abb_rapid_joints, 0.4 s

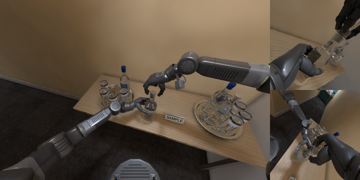R joints 97 49 -98 110 100 -49 -13, 425 -99 291, 0 0 -100, 33 95 0, 45, tips 15 17 124, 24 76 125, 7 76 126, -10 41 66, -22 39 60. L joints 31 21 -56 82 111 -28 2, 423 -100 148, -36 -89 -27, -93 38 -1, 64, tips 20 -7 124, 22 -86 125, 5 -87 125, -12 -86 122, -27 -82 109. Torso joints 348. Base. Head 0 47. Camera 74 -1 699, 68 0 -74, 0 -100 0
T_ROB_R: MoveAbsJ [96.5,48.6,-98.0,110.1,100.3,-49.2,-13.1], vmax, fine, tool0;
T_ROB_R: g_MoveTo 44.6;
T_ROB_R: Set_thumb [15.0,16.7,124.3];
T_ROB_R: Set_index [23.9,76.4,125.1];
T_ROB_R: Set_middle [6.6,76.2,125.6];
T_ROB_R: Set_ring [-9.8,40.5,65.7];
T_ROB_R: Set_little [-21.5,38.8,59.6];
T_ROB_L: MoveAbsJ [31.3,21.0,-56.3,81.8,110.9,-28.4,1.7], vmax, fine, tool0;
T_ROB_L: g_MoveTo 64.3;
T_ROB_L: Set_thumb [20.4,-7.1,124.2];
T_ROB_L: Set_index [21.7,-85.6,125.2];
T_ROB_L: Set_middle [4.9,-87.0,125.3];
T_ROB_L: Set_ring [-11.9,-86.0,121.7];
T_ROB_L: Set_little [-27.3,-82.4,109.3];
Set_torso [347.9];
Set_base [0.0,0.0,0.0];
Set_head [-0.1,47.0];

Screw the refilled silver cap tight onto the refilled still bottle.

T_ROB_R: MoveAbsJ [86.1,39.8,-84.4,92.4,118.8,-74.1,-62.1], vmax, fine, tool0;
T_ROB_R: g_MoveTo 45.0;
T_ROB_R: Set_thumb [15.1,16.4,124.3];
T_ROB_R: Set_middle [6.5,76.3,125.6];
T_ROB_R: Set_ring [-9.8,40.4,65.1];
T_ROB_R: Set_little [-21.3,38.7,59.6];
T_ROB_L: MoveAbsJ [31.0,20.8,-56.1,80.7,111.1,-28.8,1.0], vmax, fine, tool0;
T_ROB_L: g_MoveTo 49.7;
T_ROB_L: Set_thumb [16.9,-57.1,110.2];
T_ROB_L: Set_index [20.2,-59.6,121.5];
T_ROB_L: Set_middle [4.2,-71.8,123.1];
T_ROB_L: Set_ring [-12.1,-80.9,121.6];
T_ROB_L: Set_little [-27.4,-82.2,109.4];
Set_base [-0.1,0.0,0.0];
Set_head [0.0,47.0];
